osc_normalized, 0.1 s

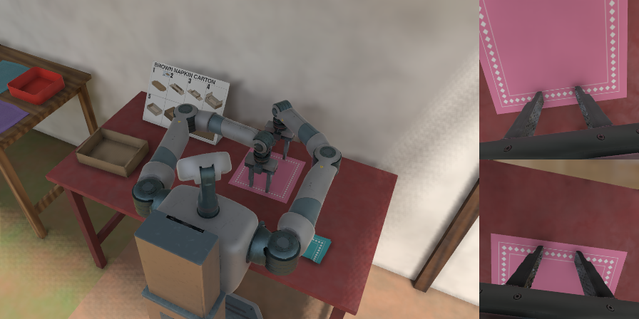R 720 17 817, 0 0 -100, 3 -100 0, 62. L 499 9 816, 0 0 -100, 4 -100 0, 63. Base. Camera -619 -412 2158, 64 30 -70, 44 -90 2

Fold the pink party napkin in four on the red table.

[-0.002, 0.002, -0.004, 0.000, 0.000, 0.000, 0.03, 0.000, -0.003, -0.010, 0.000, 0.000, 0.000, 0.02, 0.000, 0.000, 0.000]
